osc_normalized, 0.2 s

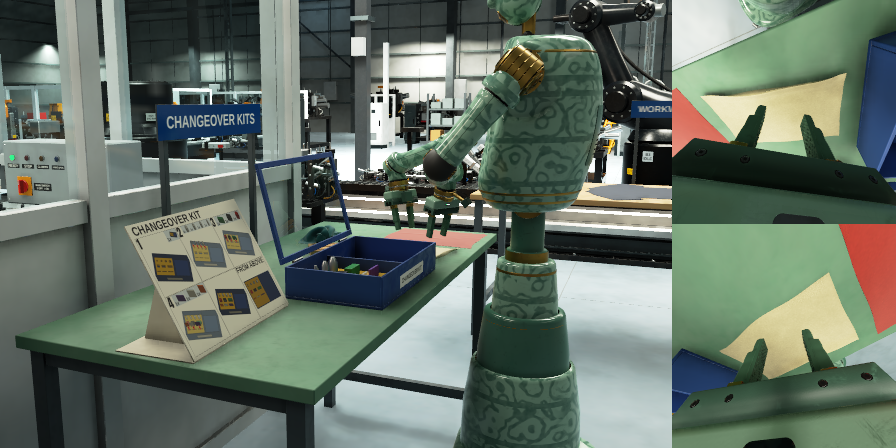R 413 -170 88, -19 14 -97, -61 -80 0, 50. L 286 -69 87, 19 -13 -97, 61 79 1, 50. Base. Camera -92 2100 504, 31 -93 -17, -95 -31 -1

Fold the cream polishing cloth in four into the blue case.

[0.005, 0.069, -0.027, 0.015, 0.009, 0.206, 0.10, -0.003, -0.074, -0.028, -0.006, -0.011, 0.205, 0.10, 0.000, 0.000, 0.000]
